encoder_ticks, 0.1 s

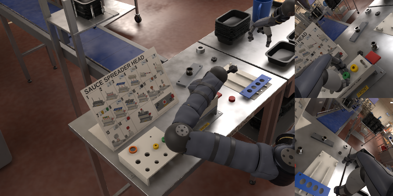R joints 133 74 -96 115 89 -90 45, 459 -341 246, 0 0 -100, 100 -8 1, 70, tips 15 4 125, 24 89 126, 6 89 126, -10 41 66, -21 39 60. L joints 106 33 -88 114 73 -80 69, 503 46 137, -1 0 -100, -97 25 1, 16, tips 15 -31 125, 24 -62 125, 7 -62 125, -10 -43 56, -22 -42 51. Torso joints 625. Base. Camera -92 907 1070, 56 -51 -66, -73 -68 -9
3560,2889,952,3362,3059,1019,2563,70,15,4,125,24,89,126,6,89,126,-10,41,66,-21,39,60,3256,2427,1045,3350,2878,1134,2838,16,15,-31,125,24,-62,125,7,-62,125,-10,-43,56,-22,-42,51,625,0,0,2048

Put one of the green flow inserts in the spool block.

3560,2889,951,3361,3059,1019,2563,71,15,3,124,24,89,126,6,89,126,-10,41,66,-21,39,60,3255,2425,1045,3346,2881,1132,2841,3,15,-32,124,24,-61,125,7,-62,125,-10,-43,55,-21,-42,51,625,0,0,2048
